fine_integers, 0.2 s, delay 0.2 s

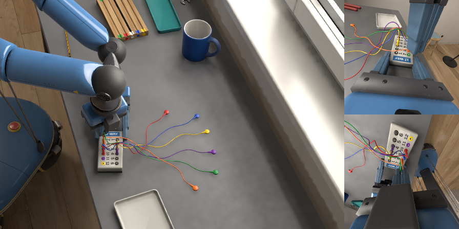R 605 -69 66, -18 11 -98, -53 -85 1, 5. L 618 -50 21, 44 -81 -39, -88 -47 0, 60. Camera 1061 -761 1205, -22 57 -79, 90 44 6
60529,-6932,6559,-29551,8440,3154,455,61849,-4955,2111,19118,-11457,12721,5953

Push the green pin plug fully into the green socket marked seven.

60708,-6970,6477,-29558,8436,3164,0,61748,-4965,1209,19362,-11593,12473,4963
